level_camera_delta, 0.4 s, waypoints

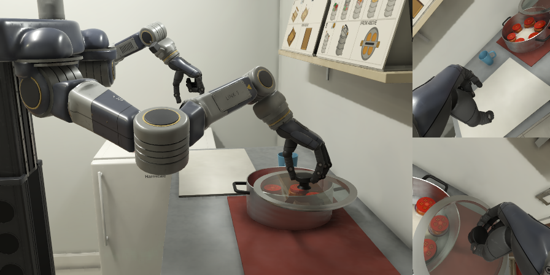R 217 328 908, 0 100 0, 99 0 -13, 33, tips 15 23 124, 21 71 125, 4 72 125, -12 65 122, -28 67 109. L -59 218 1342, 0 100 0, -99 0 13, 36, tips 15 -12 125, 15 -81 126, 6 -43 74, -10 -40 66, -21 -39 60. Base. Camera 490, -1 25 97, 100 2 0

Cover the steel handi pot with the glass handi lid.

R496501596500500500485t502527491i500483495m500491497r500500500l500500500 L500500500500500500501t500501500i500500500m500500499r500500500l500500500 B500500500
